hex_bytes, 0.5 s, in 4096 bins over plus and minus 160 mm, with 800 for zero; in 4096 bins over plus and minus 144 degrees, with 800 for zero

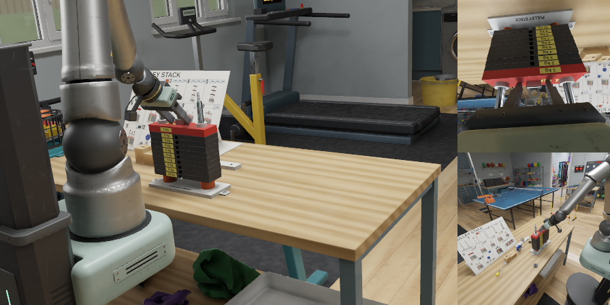R -164 314 1418, 41 73 55, -80 1 59, 48. Base. Camera 1294, -3 28 96, 100 9 0

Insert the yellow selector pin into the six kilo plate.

88287858183888584C914800800800
